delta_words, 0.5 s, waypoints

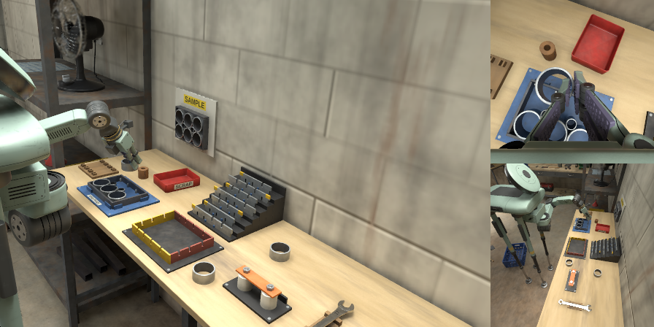R -355 582 1393, 32 82 48, 88 -7 -48, 5. Camera 697, 3 37 93, 100 -7 0

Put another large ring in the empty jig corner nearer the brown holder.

R left 50 down 36 away 4 ccw 1 close 5
